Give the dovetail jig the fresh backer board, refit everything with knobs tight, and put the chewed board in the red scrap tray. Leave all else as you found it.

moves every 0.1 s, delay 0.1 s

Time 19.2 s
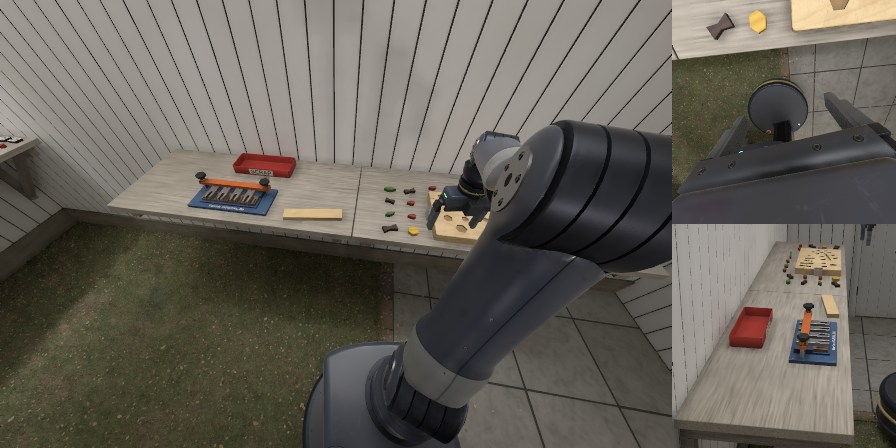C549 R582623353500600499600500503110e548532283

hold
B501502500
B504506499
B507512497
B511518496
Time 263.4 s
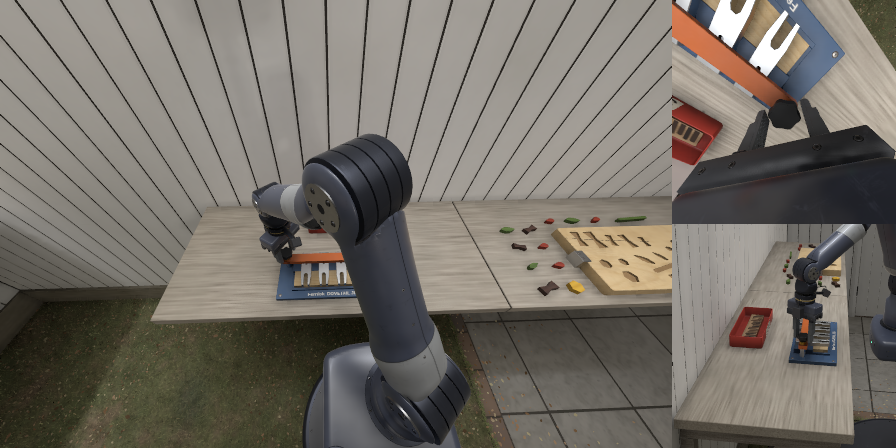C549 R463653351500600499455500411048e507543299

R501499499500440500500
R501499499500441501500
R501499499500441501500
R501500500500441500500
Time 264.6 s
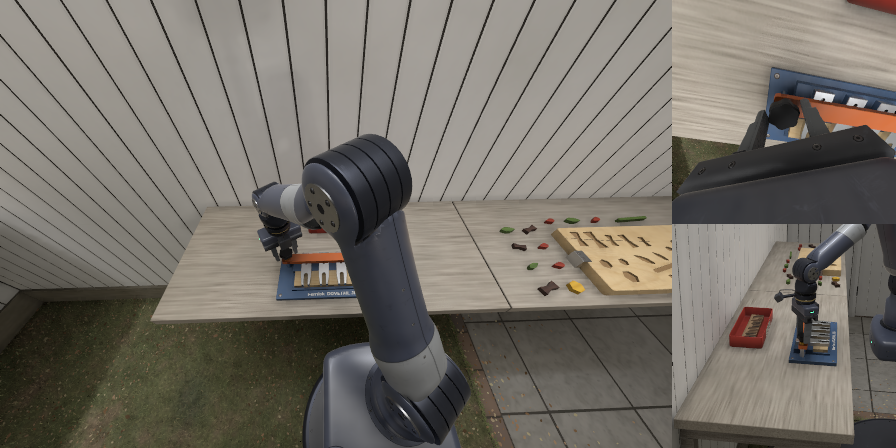C549 R463653351500600499582500558048e506543299

R501499500500440500500
R501499499501440500500
R501500499501440500500
R501499500500440500500
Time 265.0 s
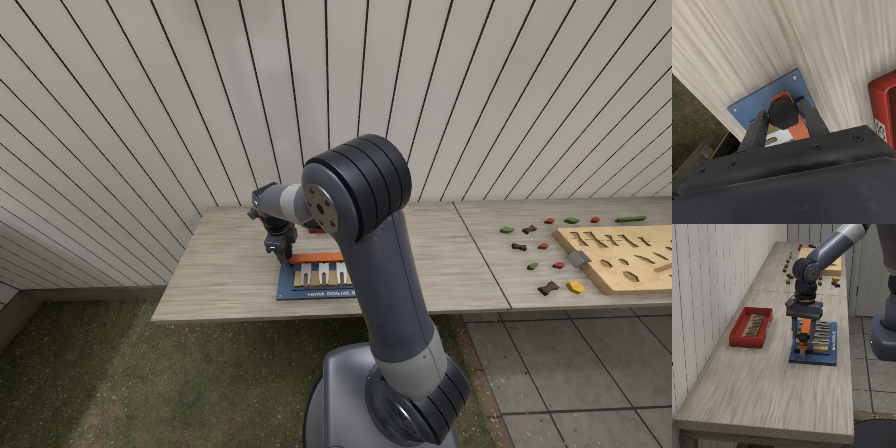C549 R463653351501600500507500600048e506543299

R501499500500441500500
R501499499500441500500
R501499499500441500500
R501500500500440500500
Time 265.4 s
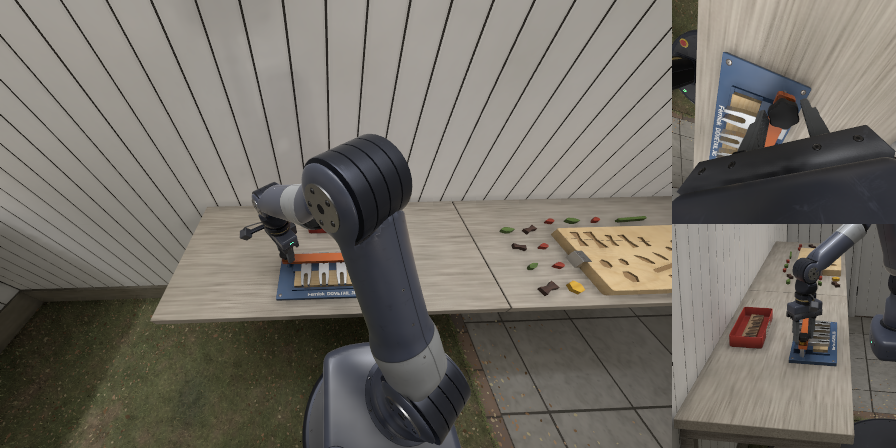C549 R463653351500600500427501568048e506543299

R502500500500440500500
R502499499500441500500
R501499499500444500460
R501499500500465500460
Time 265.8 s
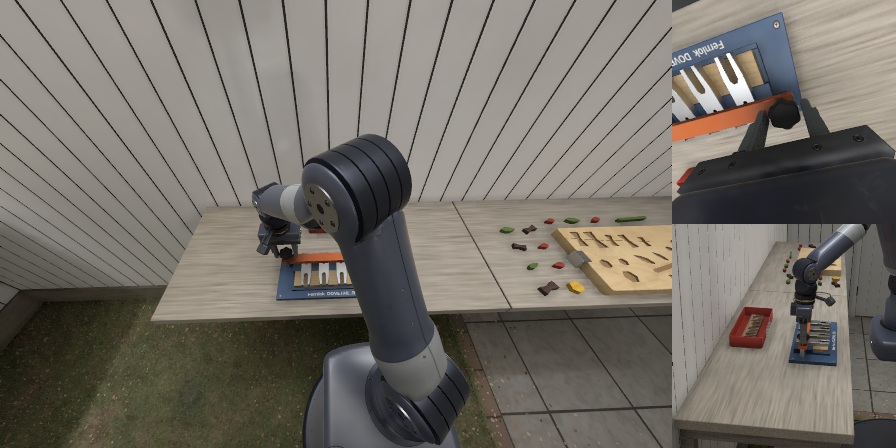C549 R463653351501600499401501485048e506543299

R501499500500490501460
R501499500500521501490
R501499500500547500490
R501499500500559501490
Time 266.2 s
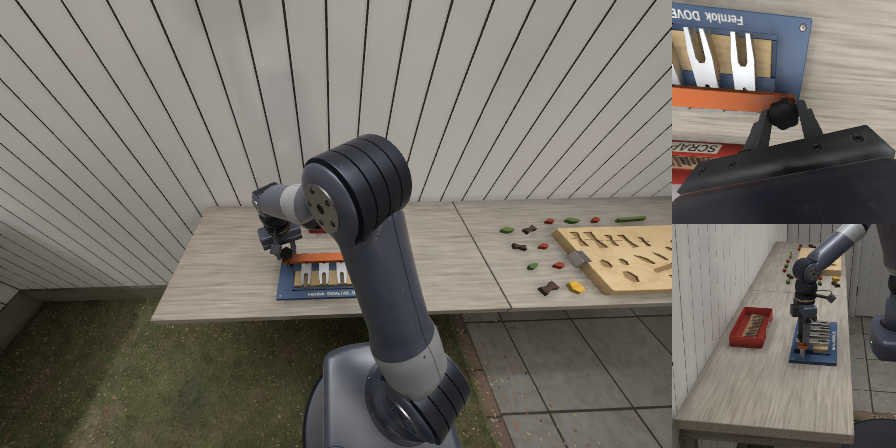C549 R463653351501600499405500468038e507543299

R501499500500560501500
R501499500500559500500
R501499500500559500500
R501499500500561500500
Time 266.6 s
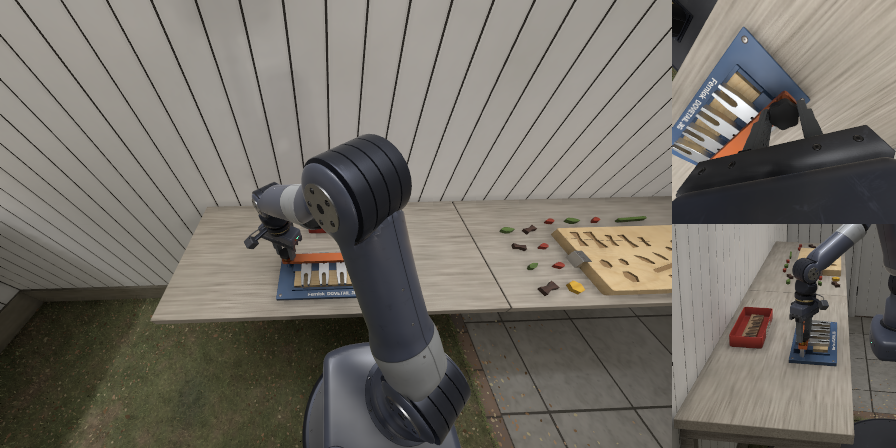C549 R463653351501600499415501552038e506543299

R502499500500559500500
R502499500500559500500
R502499500500561500500
R502499500500560500500
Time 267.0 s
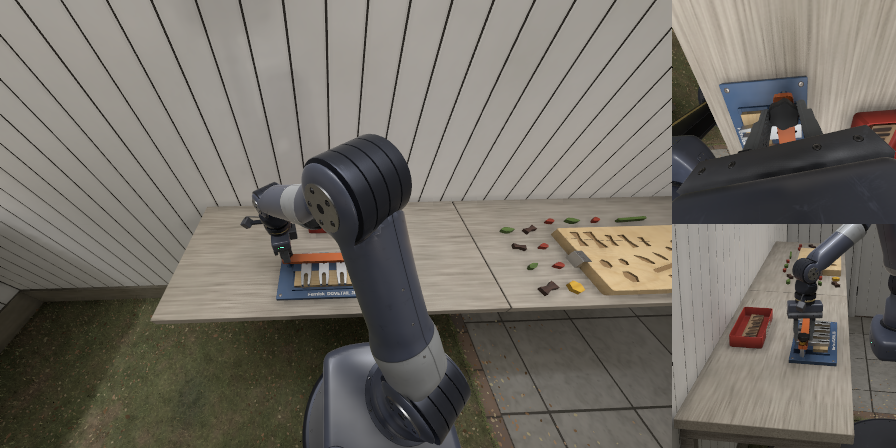C549 R463653351500600499488501599038e507543299

R502499500500560500500
R502499499500561500500
R502499499500560500500
R502499499500559500500
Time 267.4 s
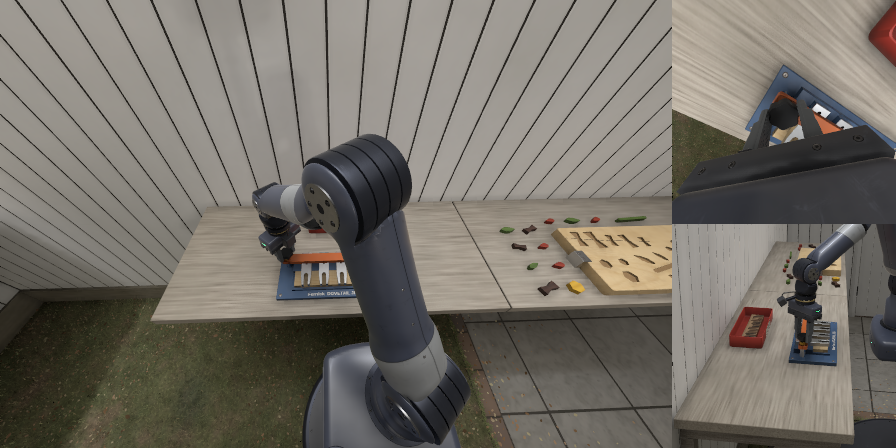C549 R463653351500600500571500570038e507543299

R502499500500560500500
R502499500500560500500
R501499500500560500500
R501499499500561500500
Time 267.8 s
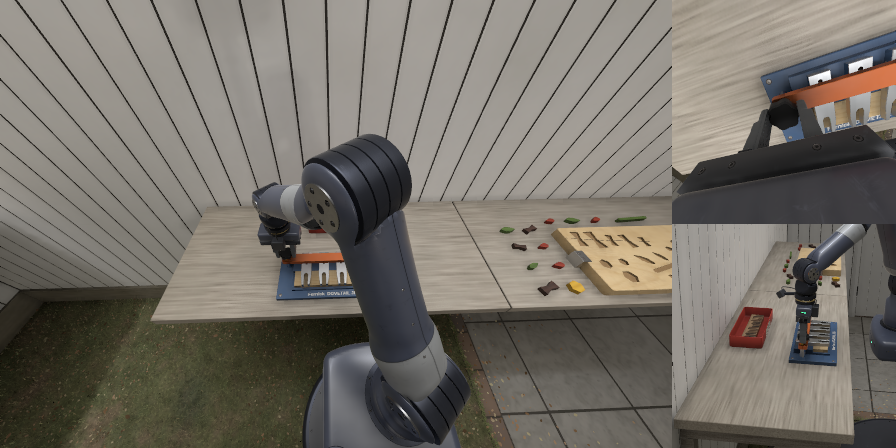C549 R463653351500600500600500490038e507543299

R501499499500561500500
R502499500500562500500
R502499500500562500500
R502499500500563500500
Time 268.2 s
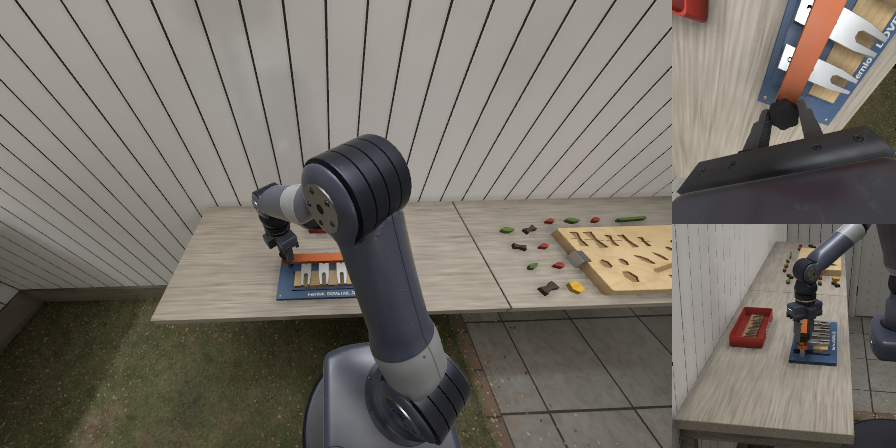C549 R463653351501600500555499417038e506543299

R501499499500564500500
R500500499500563501490
R500500500500559501490
R502500500500538500490
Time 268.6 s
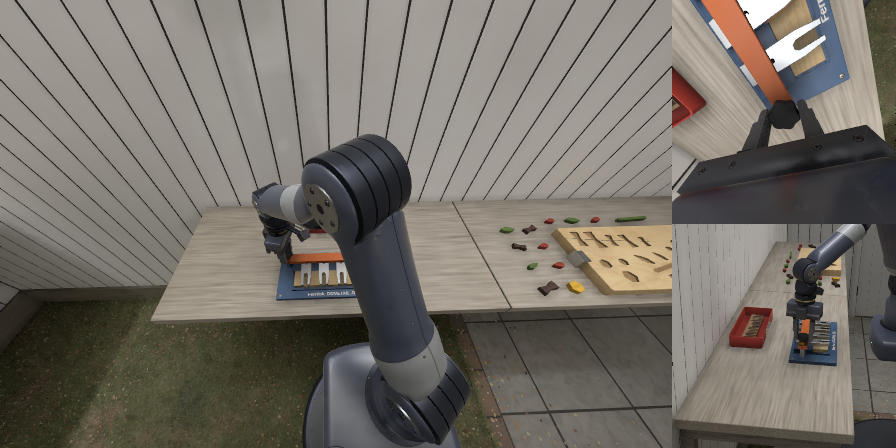C549 R463653351500600499470500405040e506543299

R502499500500516500500
R501499500500505500490
R501499500500502500490
R501499500500502500490
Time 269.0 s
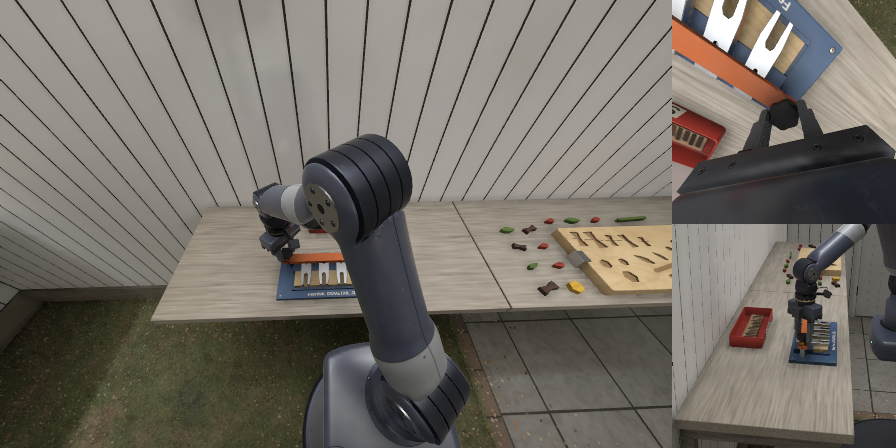C549 R463653351500600499441500419038e507543299

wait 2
R501499500500501500510
R501499500500496500500
R501499500500479500500
R501500499500461500500
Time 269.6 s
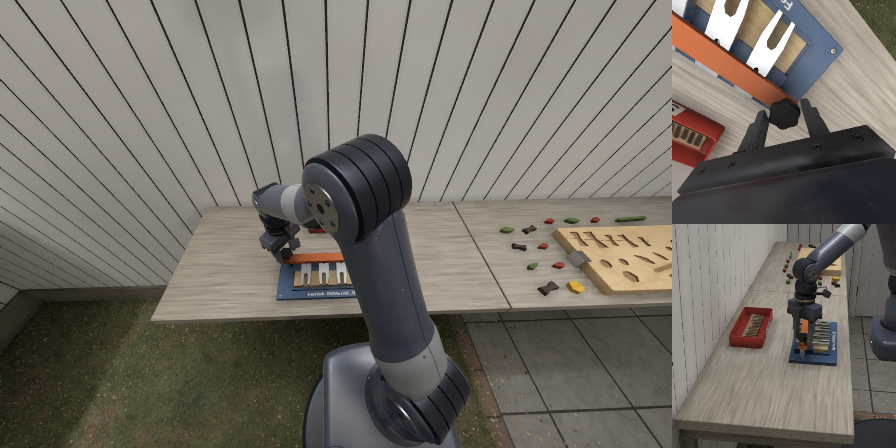C549 R463653351500600499446500416048e506543299

R501500499500452500500
R501499499500450500500
R501499500500451500500
R501499500501450500500
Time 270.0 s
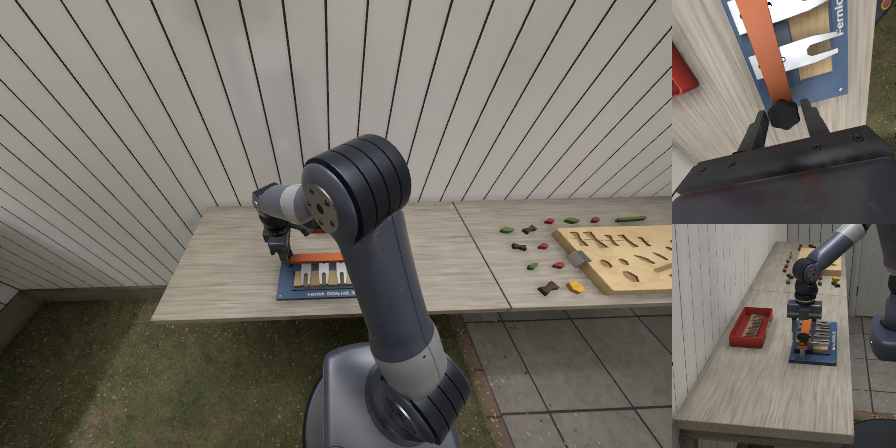C549 R463653351501600499514499401048e506543299

R501499499500451500500
R501499499500451500500
R501500500500451500500
R501500500500453500460
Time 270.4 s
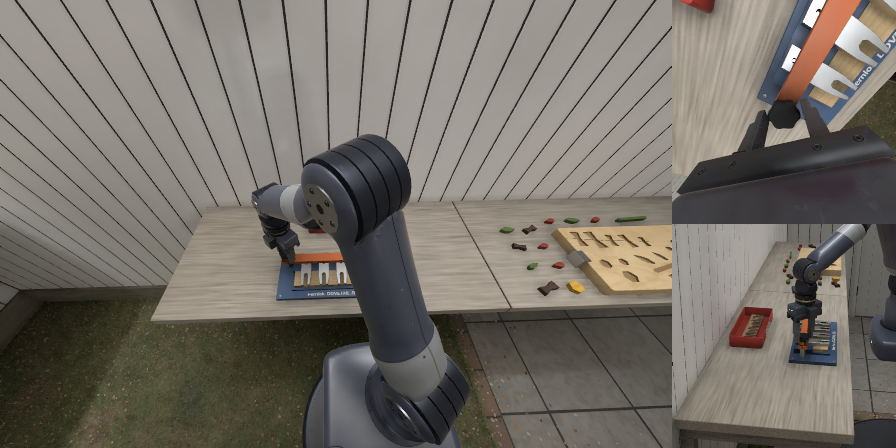C549 R463653351501600500578499437048e506543299

R501499499500470500460
R501499499500492501460
R501499499500519501461
R501499500500541500500
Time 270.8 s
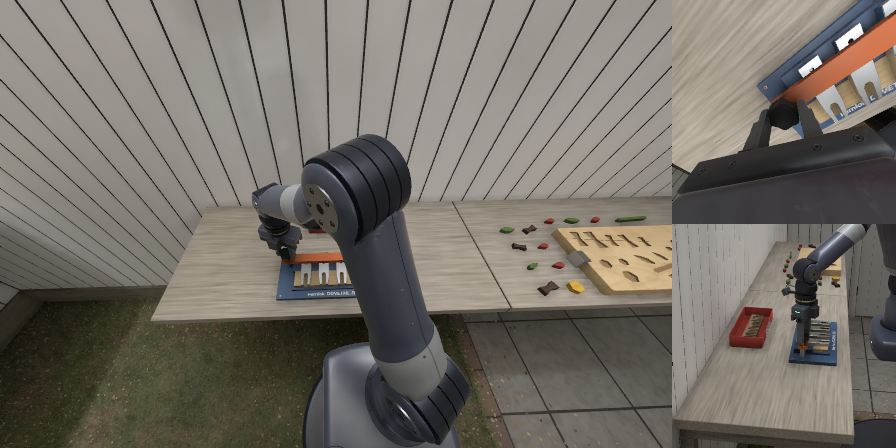C549 R463653351500600500593500464039e506543299

R502499500500551500500
R502499499500553501500
R501499499500553501500
R501499500500554500500
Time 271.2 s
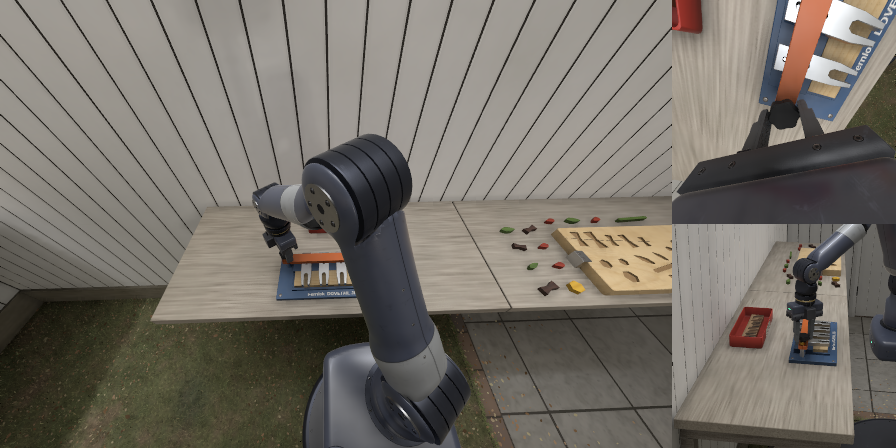C549 R463653351500600500548500412040e507543299

R502499499500555500500
R501500499500555500500
R501500499500553500500
R501500500500550500500
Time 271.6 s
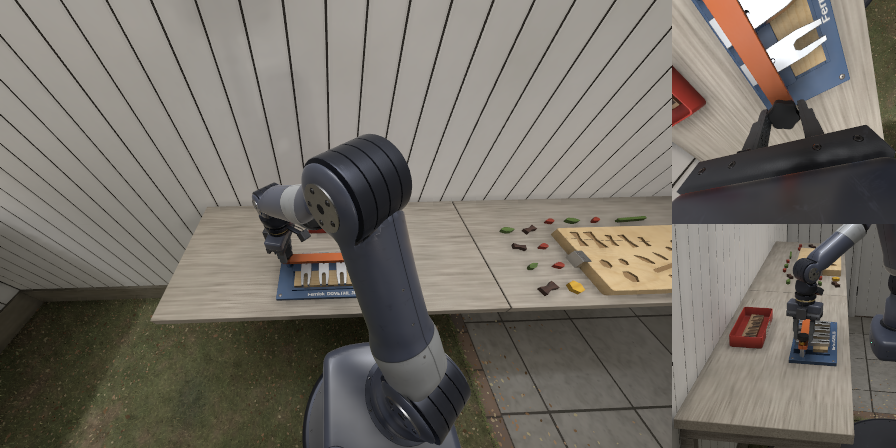C549 R463653351500600500473500404040e506543299

R501499500500533500500
R501499500500514500500
hold
hold
